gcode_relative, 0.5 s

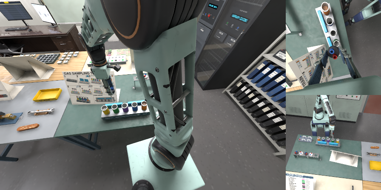R 423 198 314, 0 0 -100, -98 19 0, 44. Base. Head -16 52. Camera -8 115 754, 59 -17 -79, -28 -96 0

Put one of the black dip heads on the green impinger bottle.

G91 G1 X-13.2 Y12.4 Z-18.4 A-0.2 B0.2 C-6.7 S30.3
